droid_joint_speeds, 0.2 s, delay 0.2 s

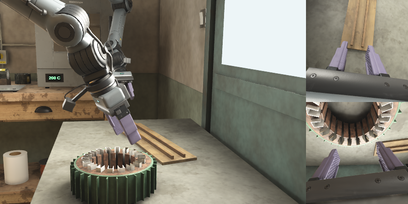R joints 40 62 -75 90 -35 -7 56, 470 -326 136, 31 33 -89, -74 68 0, 80. L joints 4 75 -88 116 24 -7 -146, 217 247 126, 49 -51 -71, -73 -69 -1, 40. Torso joints 652. Base. Camera 785 -1033 353, -32 93 -18, 94 33 1

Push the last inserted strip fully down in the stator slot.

done
